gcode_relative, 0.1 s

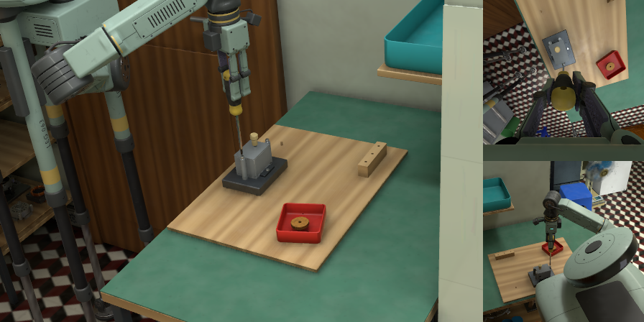R 628 -41 266, 0 0 -100, 94 -35 0, 31. Base. Camera 1503 -1283 1008, -49 70 -52, 85 52 -11

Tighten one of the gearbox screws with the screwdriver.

G91 G1 X-0.8 Y-0.5 Z0.3 A0.0 B0.0 C12.7 S0.0
